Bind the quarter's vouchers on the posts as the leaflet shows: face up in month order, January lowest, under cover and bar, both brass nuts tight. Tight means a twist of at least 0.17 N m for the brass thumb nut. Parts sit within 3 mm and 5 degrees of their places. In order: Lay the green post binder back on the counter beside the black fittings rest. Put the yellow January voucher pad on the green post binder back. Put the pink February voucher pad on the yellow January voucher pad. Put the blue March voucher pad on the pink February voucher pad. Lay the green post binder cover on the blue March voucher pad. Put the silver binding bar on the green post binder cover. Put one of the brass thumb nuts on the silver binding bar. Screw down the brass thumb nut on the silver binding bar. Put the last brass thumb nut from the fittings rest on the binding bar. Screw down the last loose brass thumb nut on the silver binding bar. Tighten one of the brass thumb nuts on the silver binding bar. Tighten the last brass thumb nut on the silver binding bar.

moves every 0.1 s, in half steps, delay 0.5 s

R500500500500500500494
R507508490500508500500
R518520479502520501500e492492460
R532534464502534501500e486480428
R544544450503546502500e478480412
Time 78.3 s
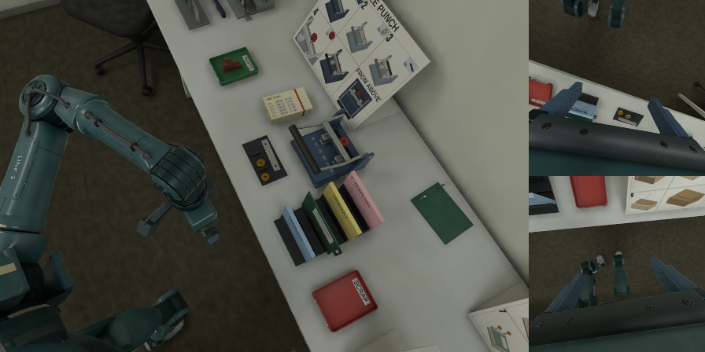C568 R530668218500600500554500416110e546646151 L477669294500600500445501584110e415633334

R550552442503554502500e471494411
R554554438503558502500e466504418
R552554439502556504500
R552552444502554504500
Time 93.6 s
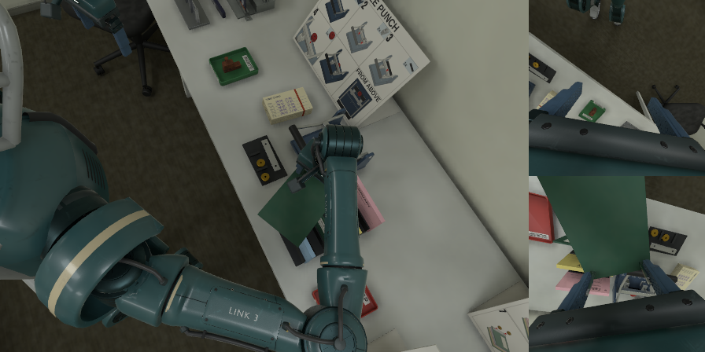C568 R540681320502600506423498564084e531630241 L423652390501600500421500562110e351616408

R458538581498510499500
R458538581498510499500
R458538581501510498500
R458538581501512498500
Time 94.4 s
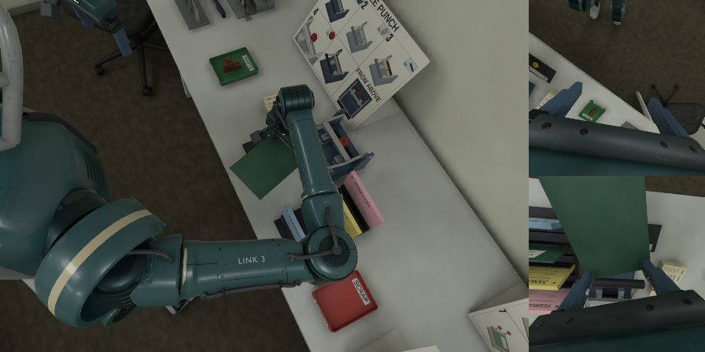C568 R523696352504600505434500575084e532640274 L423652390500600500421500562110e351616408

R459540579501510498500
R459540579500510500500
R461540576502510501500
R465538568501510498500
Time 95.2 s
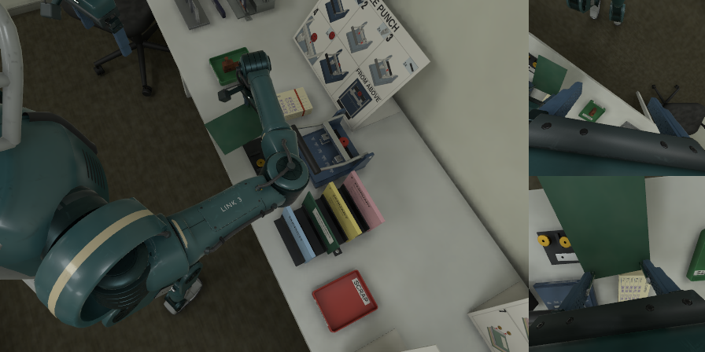C568 R505713386506600504447500585084e514648310 L423652390500600500421500562110e351616408

R500498500500500500500
hold
R499502502
R494516505
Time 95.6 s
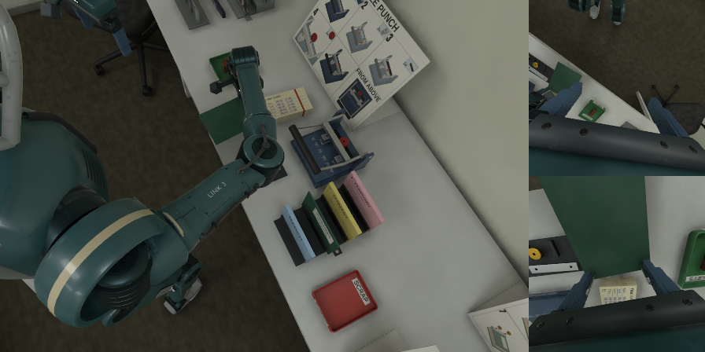C568 R501720393507600504450500586084e506651317 L423652390500600500421500562110e351616408

R487534508
R485546507
R490548503500502500500
R496542502
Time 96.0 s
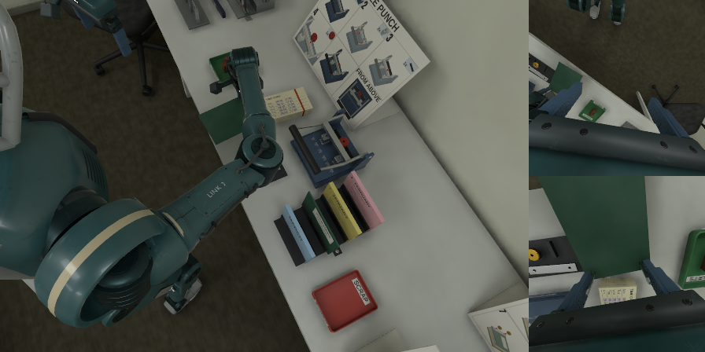C568 R501720394507600504450500586084e506651317 L423652390501600500421501562110e351616408

R497532500500500500514
R500516500
R500506500
hold
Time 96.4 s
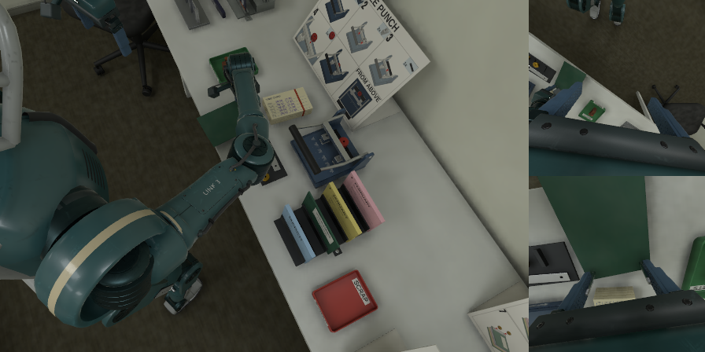C568 R498729395507600504450500587084e501655319 L423652390500600500421501562110e351616408

hold
hold
R500478500 L518512496500500500460
R500454500 L540524492500500500460
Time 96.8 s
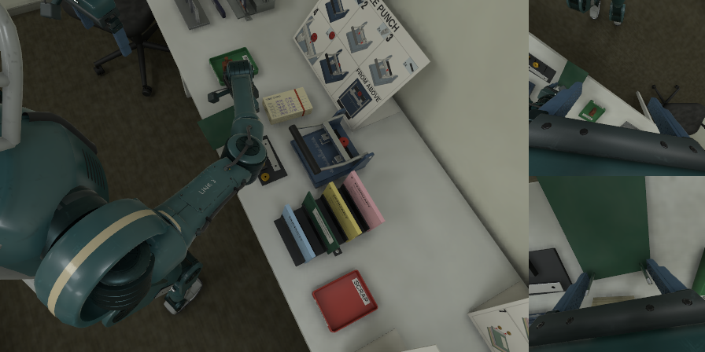C568 R498733395507600504450500587098e498657320 L423652390501600500421501562110e351616408

R504430498502502501500 L563536489500500500460
R508418493503506502500 L576544489
R519418474510520507500 L582550486501508498500
R533428455516534512460 L586552484500518497460
R546440442520544517460 L585550483499542494460
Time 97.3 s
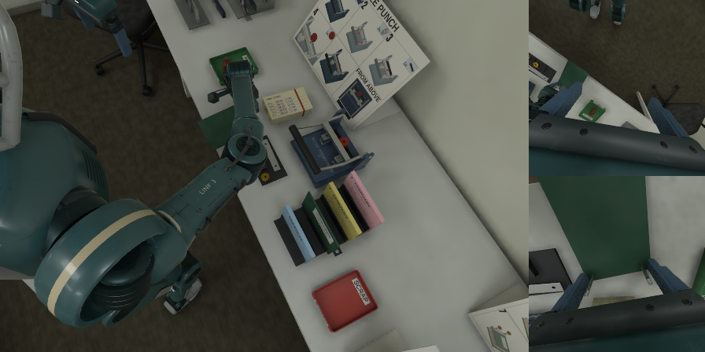C568 R498730395507600504450500587098e501655319 L425654389500600500421501562110e355616409

R549452434521550523460 L581546485497564490460e559522494
R551464431520552527460 L569540487498578489460e548520493
R552468429519554529462 L558534488498582489460e538520493
R553472428517552530500 L550528490500584487460
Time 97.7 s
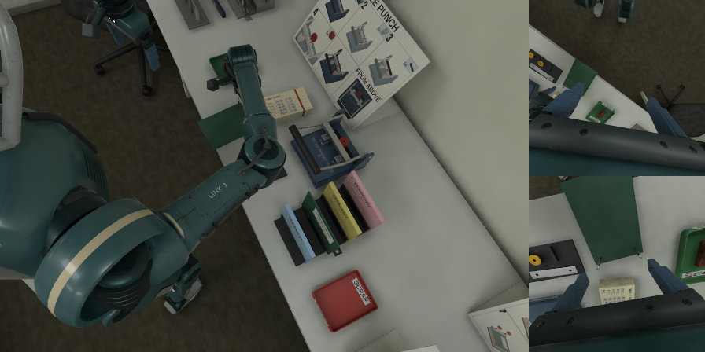C568 R501713391505599509459494591097e514649309 L442663387500600499424501565095e372620410

R553474428517550530500 L545524493501584486460
R555478426515546531500 L540522492503584485460
R555478426512542531500 L538520493505582484464
R555480426509538529500 L535520493505582484500
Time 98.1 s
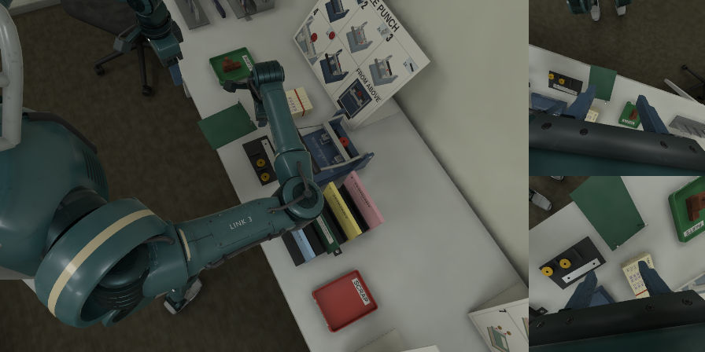C568 R512704377494597525498475597061e527650285 L458673383505600496463505593059e384625408

R554484423505536526500 L533518492505582484500e514512495
R554486423504532525500 L532516494507582483500e511510496
R555486422502528524500 L529516494511582481500e511512496
R557490423502524521500 L529516494511582481500e508512496
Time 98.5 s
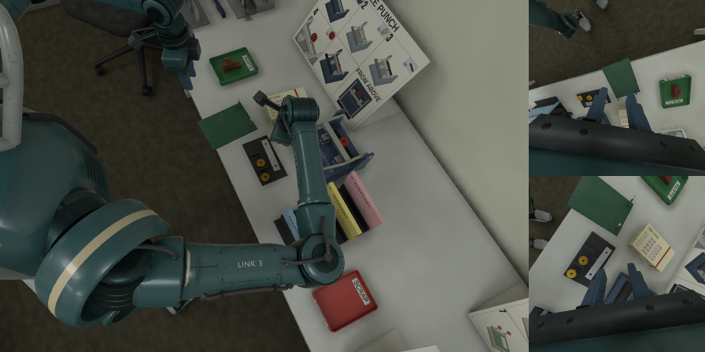C568 R524698361484590540539468586036e531649260 L467678381512599492525505597023e389630407

R555492422500522520500 L529516494510580480500
R557494420498520516500 L530516493511580478500
R557496420496518512500 L529516494515580476500
R557498420497516510500 L529516494518580476500
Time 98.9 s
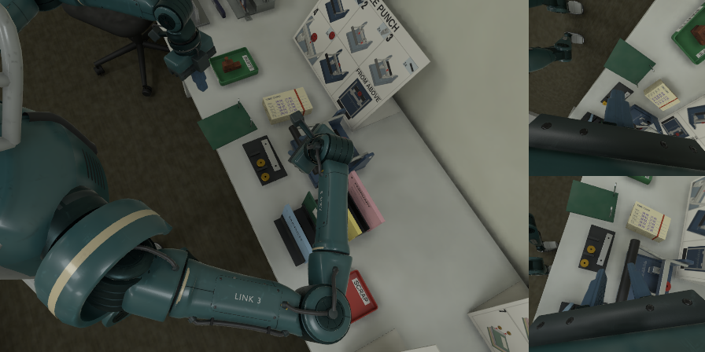C568 R536695345478584549566475571036e530644242 L475682380518598487576494565000e392633406

R557500420497514510500 L529514494518580476500
R557500420494514511500 L529516494518578476500e512510494
R557500420494514511500 L529514494519578474500
R554500423496514509500 L526514495519574474500
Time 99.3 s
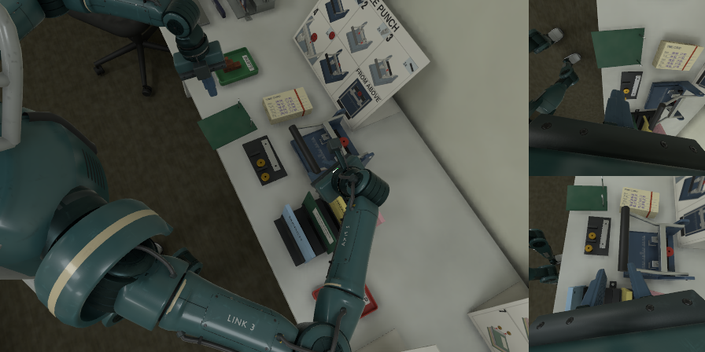C568 R548693328476581553579485559036e527638230 L481686378524595483597477510000e394637405

R549504430497512508500 L525514493518566476500
R536512447496508505500 L519510494516552482500
R521518468498506503500 L514506498512536487500
R510514487 L507504500506520492500
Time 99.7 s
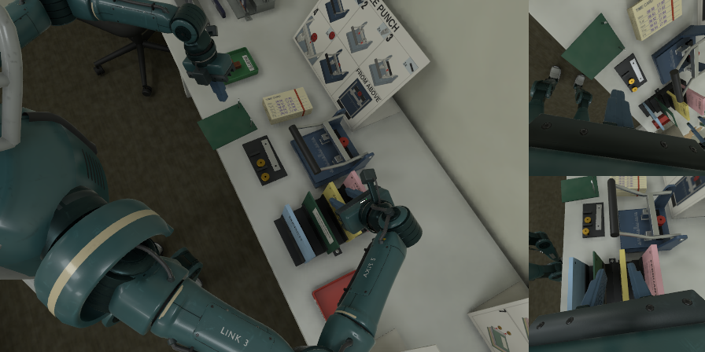C568 R560693310475581553586494550036e524634224 L487689377531593479579463452000e396639403

hold
R500500500
hold
R500502500
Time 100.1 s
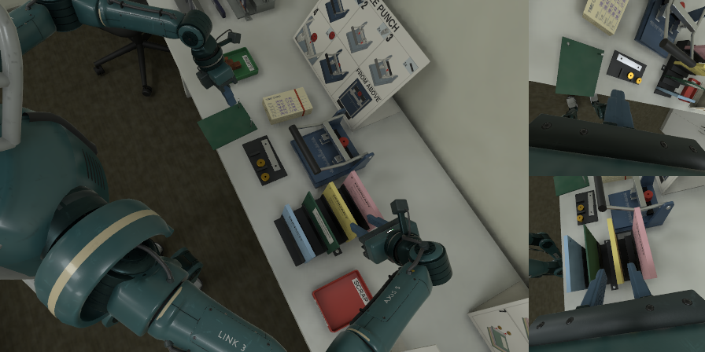C568 R570695297475581554590499543036e524633223 L492691376535591476544462419000e398642402

R495514504499500502500 L500500500
R491530508
R492542511500502503500
R492546514
R493542512500500500500
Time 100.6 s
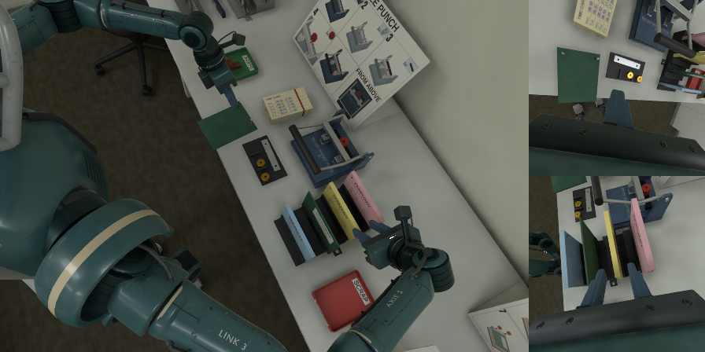C568 R571696296475581554591500543036e524634224 L493692376536590475538462416000e398643402

R496530509
R498516503
hold
R500500500
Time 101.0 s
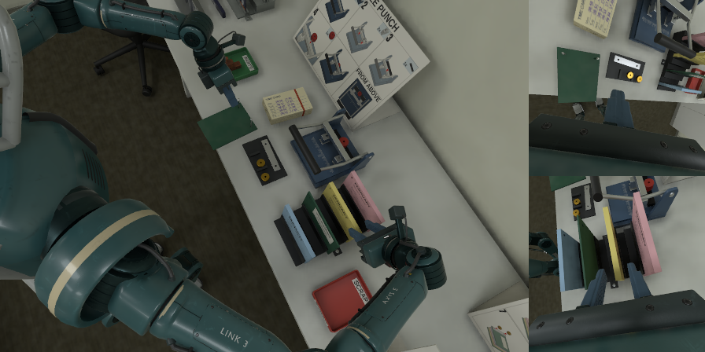C568 R569703298474580554591501542036e525637226 L493692376536590475538462416000e398643402

R500500500500500500464
hold
R500500500
hold
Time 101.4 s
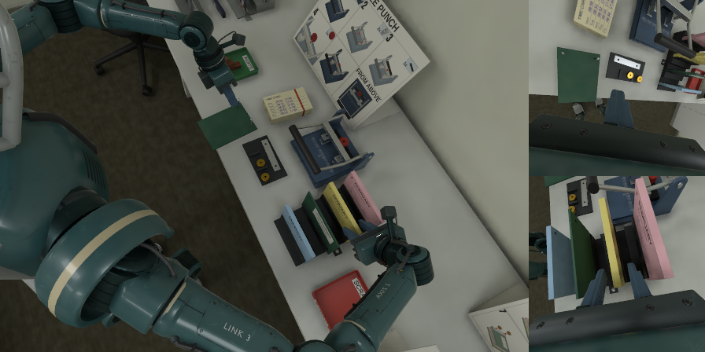C568 R568708299474580553591501542036e525639227 L493692376536590475538462416000e398643402

hold
hold
hold
hold
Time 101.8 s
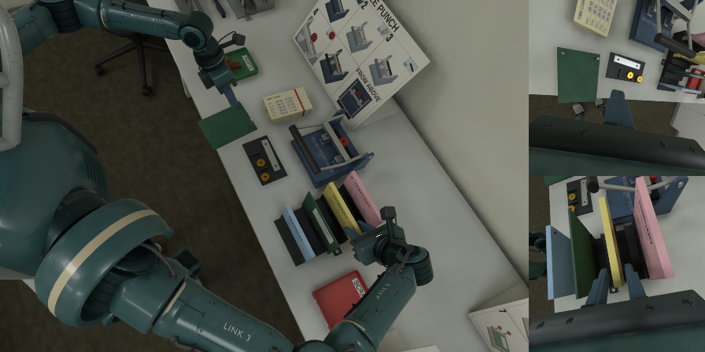C568 R568708299474580553591501542018e525639227 L493692376536590475538462416000e398643402

R500484500
R500468500
R500448500
R499432502502502501500
R494414498509510504500
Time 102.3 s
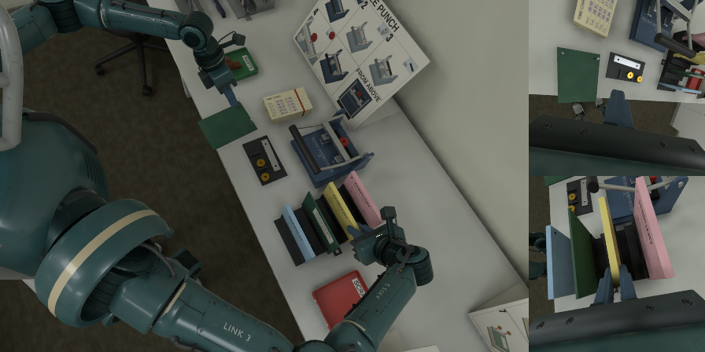C568 R568708299474580553591501542010e525639227 L493692376536590475538462416000e398643402

R488406493516520509500
R483418490524532515500
R478440489530540520500
R476460489534542525500
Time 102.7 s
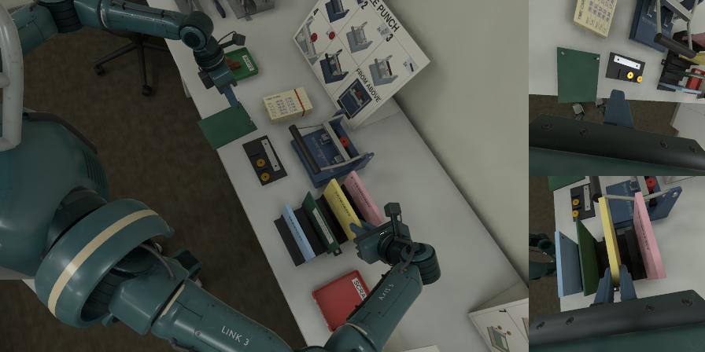C568 R568698299474581553591501542010e524635224 L493692376536590475538462416000e398643402

R470470493534540528500
R453486510535540533500
R434498529533540539500
R422512545528536543500
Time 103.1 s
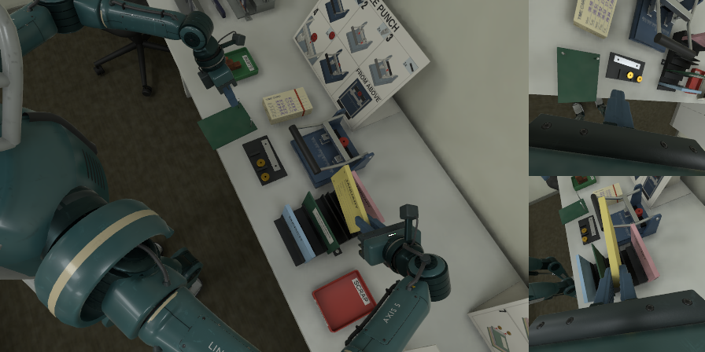C568 R565681297481568571598506521010e517622214 L493692376536590475538462416000e398643402

R419520552524530542500
R419526559520522540500
R420528561517518537500
R420530561515516533500
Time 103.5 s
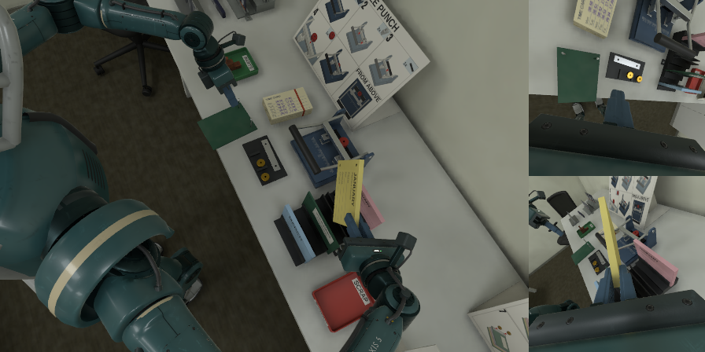C568 R555678300492544589596528495010e510614207 L493692376536590475538462416000e398643402

R422530562513514532500
R422530565513512532500
R424532566513512532500
R425534564512510531500
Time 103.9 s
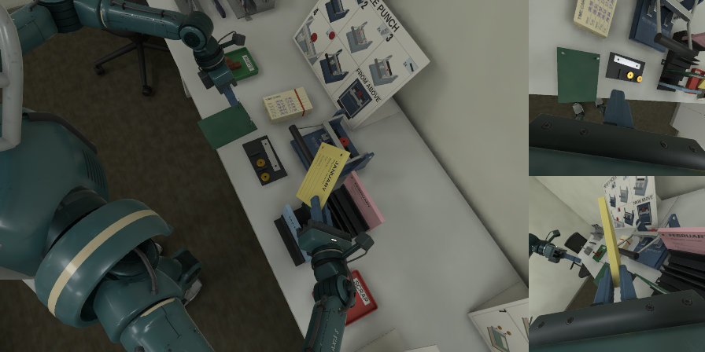C568 R537683312499529596581556484010e510619207 L493692376536590475538462416000e398643402

R426534563509510532500
R426534563509510529500e542556581
R426536563509508529500
R428534564510506530500
